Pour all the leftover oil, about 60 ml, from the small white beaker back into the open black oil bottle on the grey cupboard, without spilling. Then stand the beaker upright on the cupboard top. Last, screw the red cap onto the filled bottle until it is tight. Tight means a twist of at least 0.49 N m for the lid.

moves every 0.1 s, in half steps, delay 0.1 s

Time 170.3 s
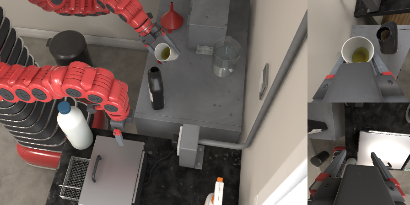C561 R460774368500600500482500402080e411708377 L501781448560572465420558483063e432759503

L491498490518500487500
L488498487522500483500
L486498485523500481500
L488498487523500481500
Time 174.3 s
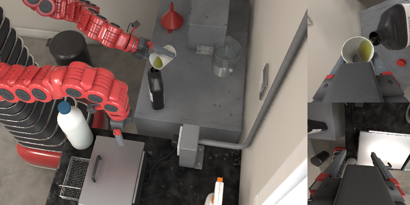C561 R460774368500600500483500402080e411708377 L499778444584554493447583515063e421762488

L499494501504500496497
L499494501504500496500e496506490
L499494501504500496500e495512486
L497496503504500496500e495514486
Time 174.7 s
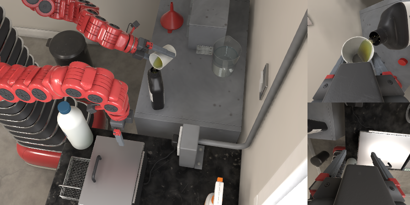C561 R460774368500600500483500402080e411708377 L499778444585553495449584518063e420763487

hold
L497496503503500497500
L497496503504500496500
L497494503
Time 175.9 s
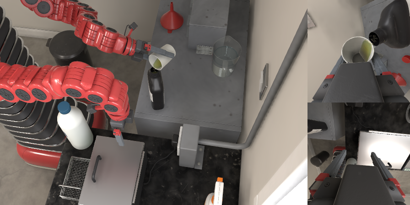C561 R460774368500600500483500402080e411708377 L499777443588548498454585523062e418765485

L497494503504500496500
L497494503504500496500
L497496503504500496500
L497496503504500496500e496510490
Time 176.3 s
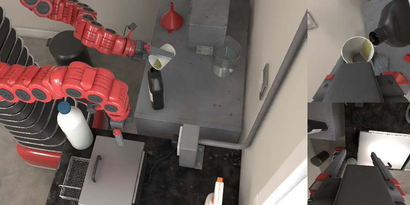C561 R460774368500600500483500402080e411708377 L498776443589546499456586526062e417765485

L499496501504500496500e493516487
L497494500504500496500
L499492501506500495500
L496492501506500495500
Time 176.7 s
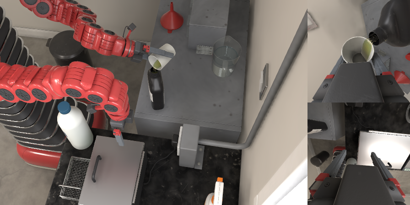C561 R460774368500600500482500402080e411708377 L498776443590544500458586528062e416766483

L496492501507500493500
L496492501507500493500
L496492501507498493500
L497492503507498493500
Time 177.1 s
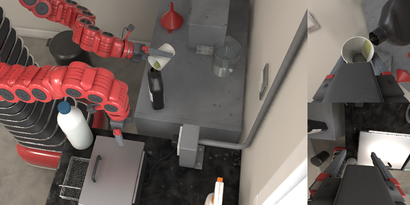C561 R460774368500600500482500402080e411708377 L498775443592540502461586532062e415767482

L496492501507500493500
L497492503509500492500e492512491
L496490501512500489500e489516485
L496490498515500486500e485520481
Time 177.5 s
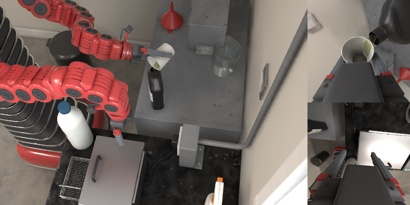C561 R460774368500600500483500402080e411708377 L498774443593537504464586536062e414768481

L496486498518500484500
L493484495521500481500
L492480494525500477500e480522481
L490480493526500476500e478526476
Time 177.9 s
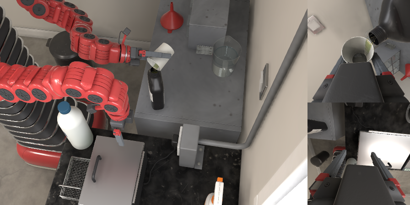C561 R460774368500600500482500402080e411708377 L497773442596528508471585544062e412771479

L490484495525500480500e481526482
L492488497520500484500
L493490498512500489500
hold
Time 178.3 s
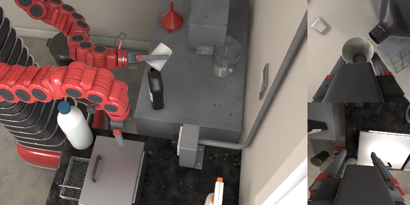C561 R460774368500600500483500402080e411708377 L496770441598515510482581556062e408774477

hold
hold
hold
hold
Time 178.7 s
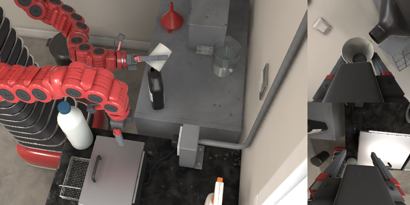C561 R460774368500600500482500402080e411708377 L496770440599512511484580558062e408775476

hold
hold
hold
hold
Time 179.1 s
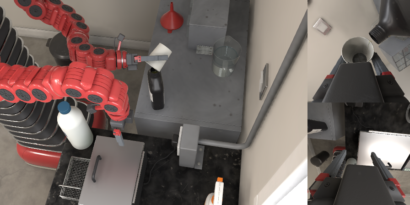C561 R460774368500600500482500402080e411708377 L496770440599512511484580558062e408775476

hold
hold
hold
hold
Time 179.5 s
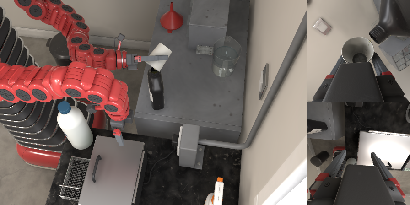C561 R460774368500600500482500402080e411708377 L496770440599512511484580558062e408775476

hold
hold
hold
hold
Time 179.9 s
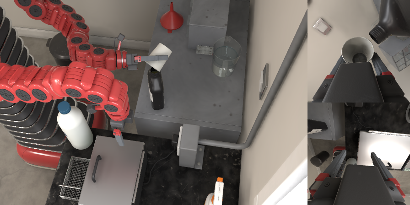C561 R460774368500600500482500402080e411708377 L496770440599512511484580558062e408775476

hold
hold
hold
hold
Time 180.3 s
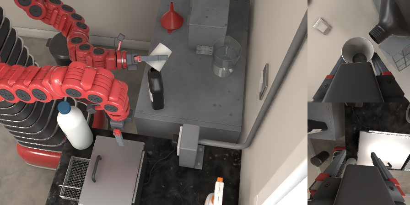C561 R460774368500600500482500402080e411708377 L496770440599512511484580558062e408775476

hold
hold
hold
hold
